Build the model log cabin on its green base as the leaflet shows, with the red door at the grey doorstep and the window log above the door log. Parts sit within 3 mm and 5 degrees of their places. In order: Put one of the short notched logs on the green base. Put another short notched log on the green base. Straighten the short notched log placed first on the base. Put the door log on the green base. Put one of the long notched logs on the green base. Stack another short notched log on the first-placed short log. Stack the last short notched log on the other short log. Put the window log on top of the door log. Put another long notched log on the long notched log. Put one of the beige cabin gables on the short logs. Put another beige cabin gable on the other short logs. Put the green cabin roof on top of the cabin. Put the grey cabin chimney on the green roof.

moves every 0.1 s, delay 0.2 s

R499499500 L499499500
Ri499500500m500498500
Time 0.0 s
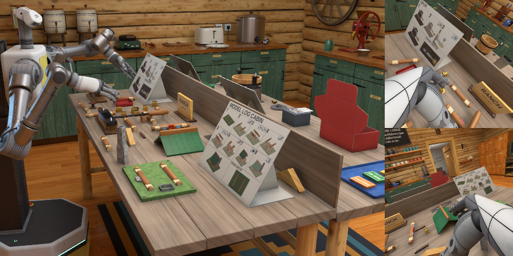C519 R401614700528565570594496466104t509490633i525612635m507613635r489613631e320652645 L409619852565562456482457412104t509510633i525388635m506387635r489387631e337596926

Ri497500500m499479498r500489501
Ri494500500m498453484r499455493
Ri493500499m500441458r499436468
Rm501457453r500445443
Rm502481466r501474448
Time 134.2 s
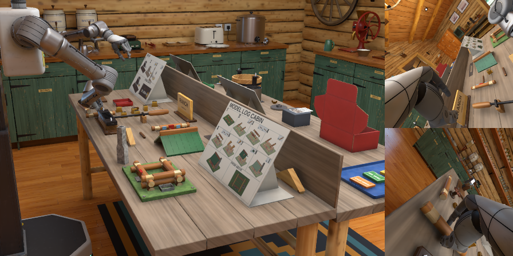C519 R364678842529592526460487591012t515531635i517572636m506547579r489544571e396604732 L405597843541591500425534557020t514475634i516424635m507453580r489457571e284577883

Rt501509497i501490497m500500498r500500498
Rt501515495i502484495m500500496r500500497
R499498499t501518494i502483494r500500497
R499491499t502518495m500500497r500500497e501501499
R499482498t502518495i503483495m500500497r500500497e504499497
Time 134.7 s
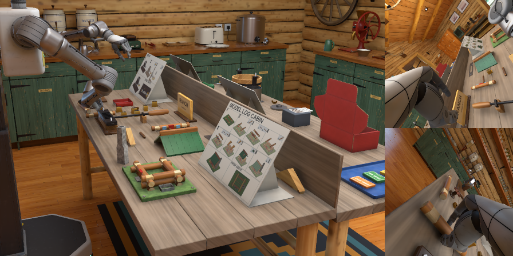C519 R364678842529592526460486591009t516533634i516570635m506547578r489544570e396604732 L405598843541591500425534557020t514475634i516424635m507453580r489457571e284577883

R501468495t502518495m500500497r500500497
R503456492t502518494m500500497r500500497
R508452483t501517495m500500497r500501497
R512454473t501517494m500500497r500501497
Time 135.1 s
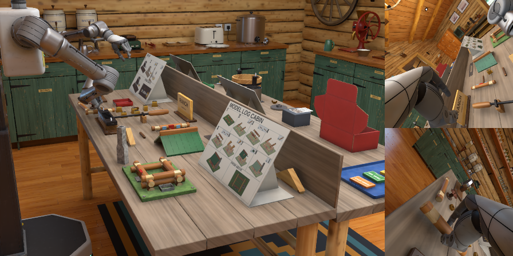C519 R364671841529592527460486591008t516534634i517570635m507547574r489544566e399603730 L405597843541591500425534557020t514475634i516424635m507453580r489457571e284577883

R517462462t501517494m500500497r500501497
R520471454t501517494m500501497e532477465
R522481449t501517495r500501498e529481458
R523487448t501517495e525485453
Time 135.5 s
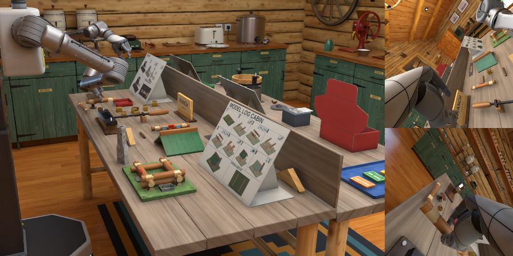C519 R369653832529592527460486591008t516534634i517570636m507547570r489545562e411592723 L405598843541591500425534557020t514475634i516424635m507453580r489457571e284577883

R524490447t501517495m500501499r500502499e522486450
R524490447t501517495e519484448
R524490447t501517495e516482447
R524491446t501517495e513480444
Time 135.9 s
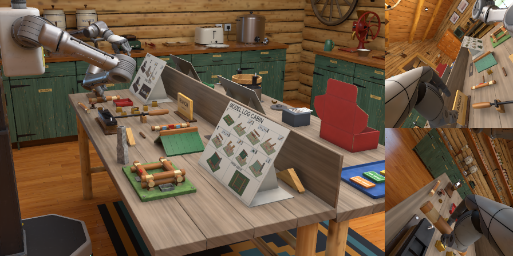C519 R378647811529592527460486591009t516534634i517570635m507548568r489546560e422586703 L405597843541591500425534557020t514475634i516424635m507453580r489457571e284577883

R523491446t501517495e509479444
R524490446t501517495e505477443
R524490447t501517495e502475442
R524491446t501517495e498473441
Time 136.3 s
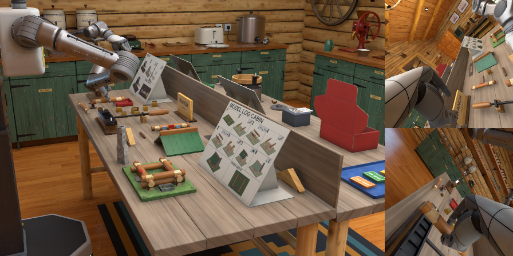C519 R387643792529592527460486591009t516534634i517569635m507549567r489547560e427579680 L405597843541591500425534557020t514475634i516424635m507453580r489457571e284577883

R524491446t501517495e495468444
R524490446t501517495e491465445
R524490447t501517495e486467447
R523490446t501517495e481467446
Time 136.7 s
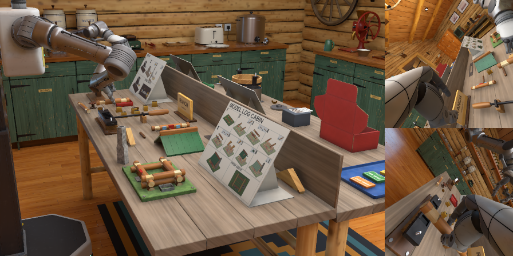C519 R396639771529592527460486591009t516534634i517569635m507549567r489547560e427569656 L405598843541591500425534557020t514475634i516424635m507453580r489457571e284577883

R523491446t501517495e478466450
R524491446t501517495
R525491447t501517495
R524490447t501517495
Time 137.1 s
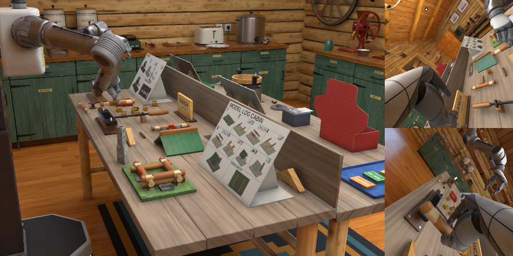C519 R407635747529592527460486591009t516534634i517569635m507549567r489547560e419555634 L405597843541591500425534557020t514475634i516424635m507453580r489457571e284577883

R524490447t501517495
R524491447t501517495
R524491447t501517495
R523491447t501517495
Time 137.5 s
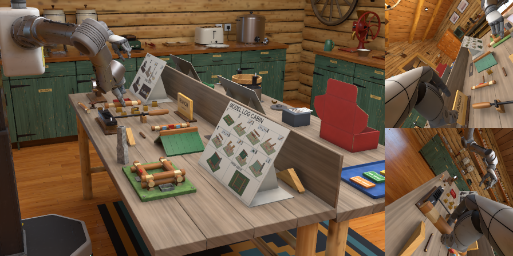C519 R417631726529592527460486591009t516534634i517569635m507549567r489547560e407542617 L405597843541591500425534557020t514475634i516424635m507453580r489457571e284577883

R524490447t501517495
R524490447t501517495
R523491446t501517495
R523491446t501517495
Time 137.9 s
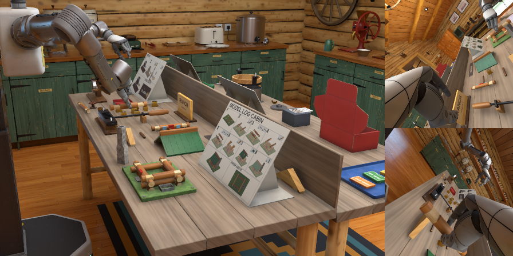C519 R427627705529592527460486591009t516534634i517569635m507549567r489547560e395531608 L405597843541591500425534557020t514475634i516424635m507453580r489457571e284577883

R524492446t501517495
R524493447t501517495
R524498447t501517495
R524503447t501517495
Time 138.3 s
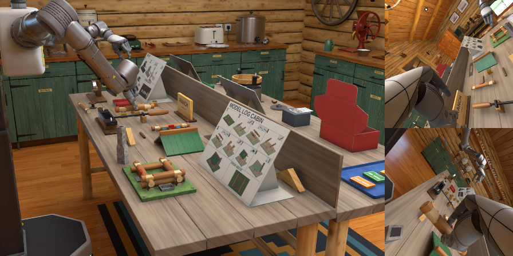C519 R436623686529592527460486591009t516534634i517569635m507549567r489547560e386525603 L405597843541591500425534557020t514475634i516424635m507453580r489457571e284577883

R523512448t501517495
R521520451t501517495
R518531456t501517495
R516540463t501517495
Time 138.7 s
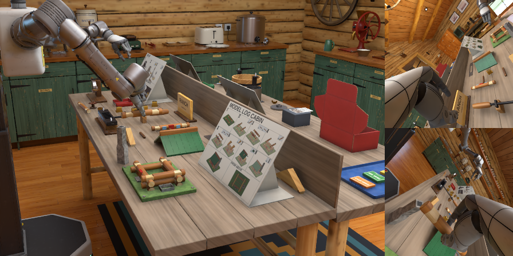C519 R446623665529592527460486590009t516534634i517569635m507549567r489547560e385526602 L405597843541591500425534557020t514475634i516424635m507453580r489457571e284577883

R512548472t501517495
R508552480t501517495e525535514
R504553487t501517495e522536514
R501549493t501517495e517536513
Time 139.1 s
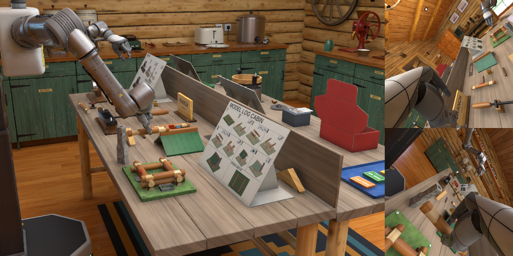C519 R454639647528592528460485590009t516534634i517569635m507549567r489547560e393536605 L405597843541591500425534557020t514475634i516424635m507453580r489457571e284577883

R499538497t501517495e512529510
R498525499t501517495
R498512500t501517495
Rt501517495
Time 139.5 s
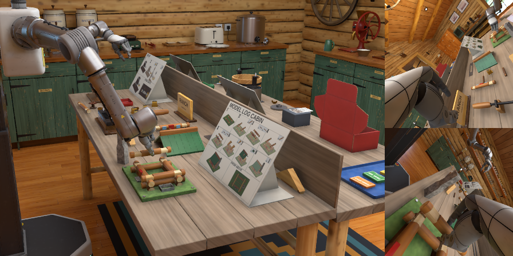C519 R456658643528592528460485590009t516534634i517569635m507549567r489547560e400550610 L405597843541591500425534557020t514475634i516424635m507453580r489457571e284577883

R499499500t501517495
Rt501517495
Rt501517495i502483494
R500501501501501500500t501517495
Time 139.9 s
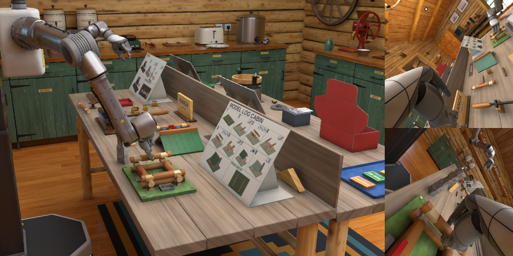C519 R456663643529592527460486591009t516534634i517569635m507549567r489547560e400552611 L405597843541591500425534557020t514475634i516424635m507453580r489457571e284577883

R500503502t501517495
R500505502t501517495
R499505501501500500500t501518495
R499505500t501518495
